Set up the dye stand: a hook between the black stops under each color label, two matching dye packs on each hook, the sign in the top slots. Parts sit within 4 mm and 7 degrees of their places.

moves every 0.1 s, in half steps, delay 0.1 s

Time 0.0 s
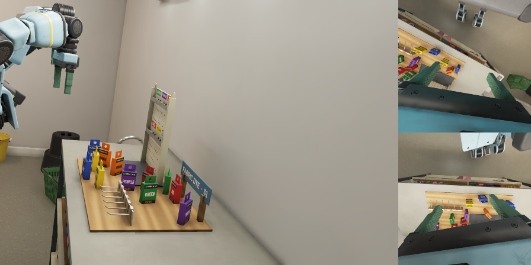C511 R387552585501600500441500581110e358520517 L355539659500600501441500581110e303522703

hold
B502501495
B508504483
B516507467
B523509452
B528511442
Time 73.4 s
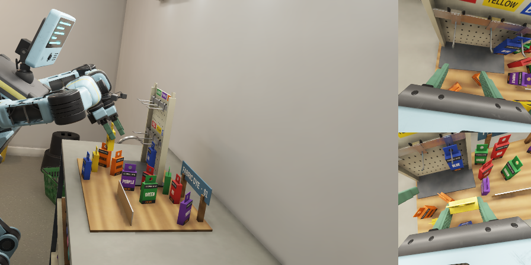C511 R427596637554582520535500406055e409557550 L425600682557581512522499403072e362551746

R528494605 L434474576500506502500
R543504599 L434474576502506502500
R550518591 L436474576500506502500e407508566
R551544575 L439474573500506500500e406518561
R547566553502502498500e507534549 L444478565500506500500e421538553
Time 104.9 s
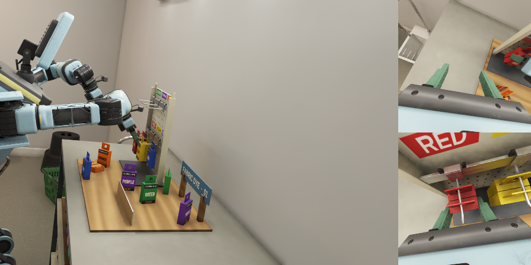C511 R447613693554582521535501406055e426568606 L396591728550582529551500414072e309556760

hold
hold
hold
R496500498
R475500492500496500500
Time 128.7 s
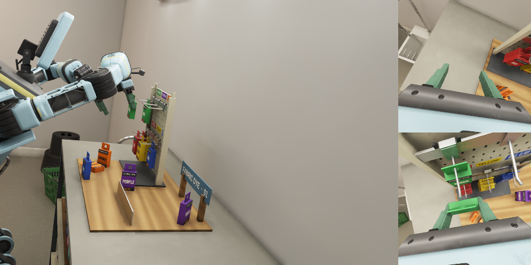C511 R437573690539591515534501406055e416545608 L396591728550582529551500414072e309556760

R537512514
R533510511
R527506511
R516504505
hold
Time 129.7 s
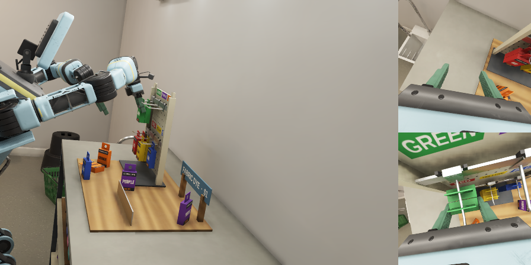C511 R446575693540591516535501406068e415547611 L396591728550582529551500414072e309556760

hold
R496500500
R477500492
R452502481500500498504
R431514467500498496500e514484457
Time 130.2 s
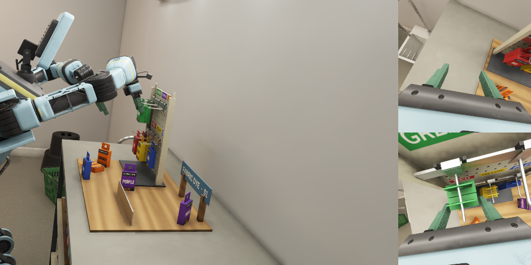C511 R441576691540590516535501406069e417546609 L396591728550582529551500414072e309556760

R418532458502496496500e519488450
R418550452503496494500
R422564450503496494500
R426568453503496494500
R428568453503494494500
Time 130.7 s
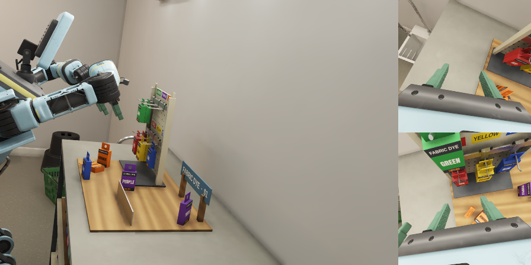C511 R419589679545587520538501408072e422546597 L396591728550582529551500414072e309556760

R428568451503494494500
R428568451503496494500
R428566451503496492500e501506506
R432564455503494492500e496502516
R445554465502496496500
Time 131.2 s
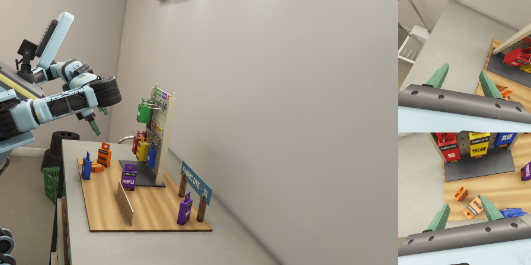C511 R400607666551583525543501410072e423548597 L396591728550582529551500414072e309556760

R464540476502498498500
R483522488
hold
hold
hold
B500499500
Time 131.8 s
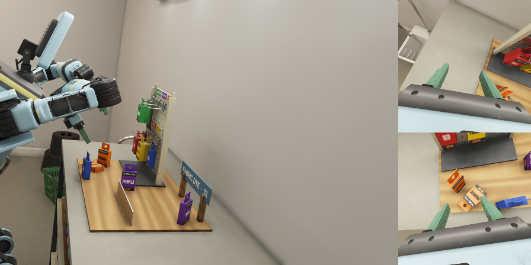C511 R395613663551582526544501410072e423550599 L396591728550582529551500414072e309556760

B499494500
B498487500
B497480501
B496474501
B496470501
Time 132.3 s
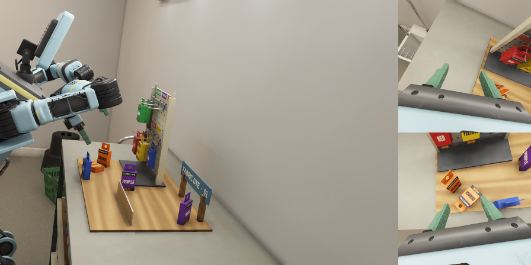C511 R398613655551582526544501410072e426550592 L398591720550582529551500414072e311556753

B496468501
B496467501
B495467501
B495469501
B496472501
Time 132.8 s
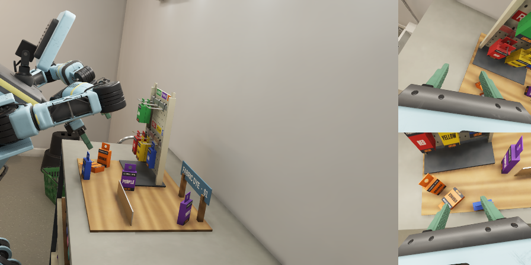C511 R404613639551582526544501410072e432550575 L404591703550582530551500414072e317556736

B497477501
B498484501
B499491501
hold
hold
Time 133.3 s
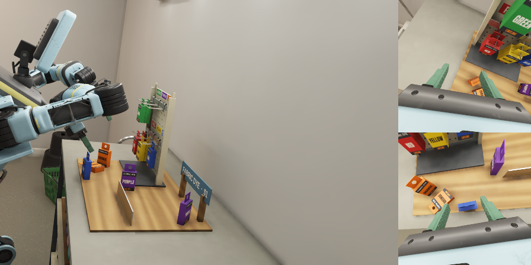C511 R407613632551582527545501411072e435550568 L407591696550582530552500414072e319556729

hold
hold
hold
R502534498500500500497
R502570498
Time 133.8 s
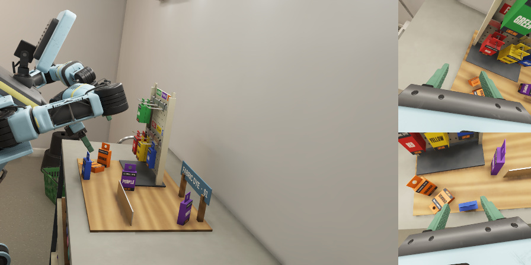C511 R407616632551582526545501411070e435552569 L406591697550582530552500414072e319556729

R502578500500500500497
R502570500500500500497e502536522
R500548500500500500497
R498524500500500500497
R500508500500500500497
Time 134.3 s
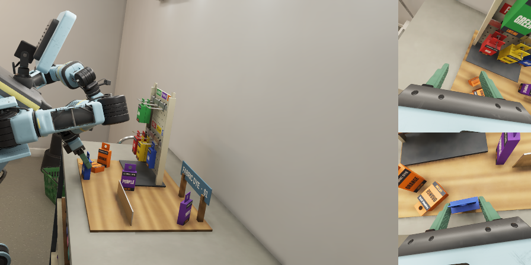C511 R407631632551582526545501410063e437560574 L406591697550582530552500414072e319556729

R500502500500500500497
R500498500500500500497
R500498500500500500497
R500500500500500500497
R500500500500500500497
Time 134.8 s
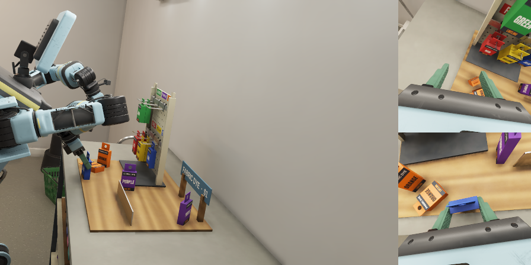C511 R407632632551582526545501410056e437561574 L406591697550582530552500414072e319556729

R502496500500500500497
R504478500 L500496498504508502500
R512458503500502500497 L501492494506516505500
R539452512500504500497 L499496492509522509500
R566454520500506500497 L499504490511528511500
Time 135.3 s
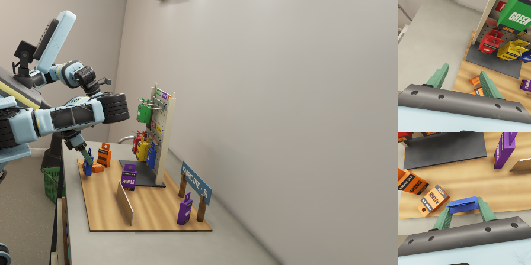C511 R411624633551582525543501410055e437557570 L406591696550582528542505410072e319556729

R586460524500506500497e510484455 L501510490513534511500
R592466527500506500500e508488463 L499512490513534509500
R592470527500508498500e507496473 L497512490513534509500
R592470527500508498497e506502480 L499512488513534509500
R594470527500506500500e503500486 L499510490513534509500
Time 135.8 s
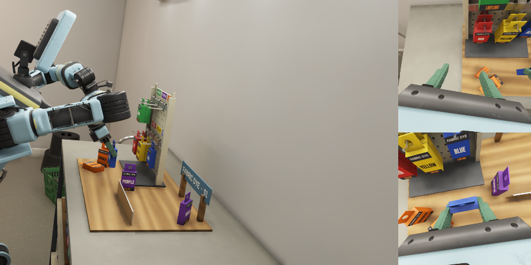C511 R436615640553582522537500407055e439555560 L406593693550583523511521403072e319556729

R588476526500506500500e503502494 L499510490511532509500
R570486523e502506500 L499512490511534509500
R549498517e502508504 L499512490513534509500
R525502508 L499510488513534507500
L499510488513534507500
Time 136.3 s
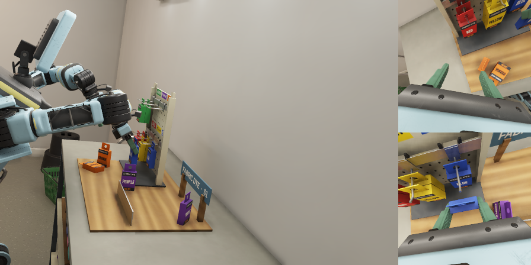C511 R452611645553582520535501406055e440556560 L406596690549585518478532408072e319557729

L497510488513534507500
L497510488511534507500
L499510490511534507500e498498500
L499512490514534505500
L499510488514534505500
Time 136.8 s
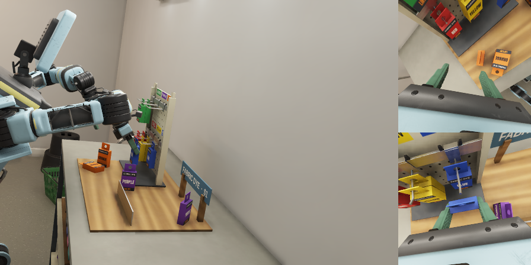C511 R452611645554582520535501406055e440556560 L405599686549586513448541425072e319558730

L499510490514534505500
L499510490512534505500
L499510490512534505500
L499510488512534503500
L499510488514536503500
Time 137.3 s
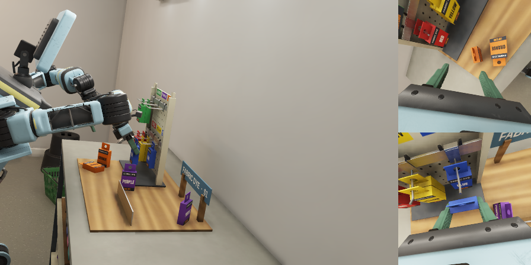C511 R452611645554582520535501406055e440556560 L405602683548587507425546452072e320560730

L499510490514536503500
L499512490512534503500e498498500
L499512490512534503500
L497510488514536503500
L497510488514536503500
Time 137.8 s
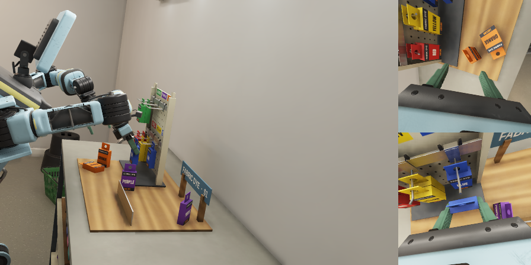C511 R452611645554582520535501406055e440556560 L405605681547588503413547485072e320560730

L499510488512534501500
L499510490512534501500
L499510492512532501500
L501506494506520501500
hold
